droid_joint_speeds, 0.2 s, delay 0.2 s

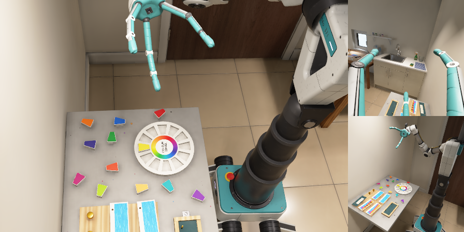R joints 52 28 -26 115 121 -68 80, 447 97 613, -27 96 -7, 91 23 -36, 175, tips 0 -96 200, 83 48 200, -83 48 200. Torso joints 449. Base. Camera 512 637 1251, -10 -53 -84, -100 4 9

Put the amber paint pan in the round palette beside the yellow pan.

[-0.03, 0.03, 0.05, 0.00, 0.05, -0.02, -0.03, 0.00, 0.000, 0.000, 0.000, 0.000, 0.000, 0.000, 0.000, 0.000, 0.000, 0.000, 0.000, 0.249, -0.01]
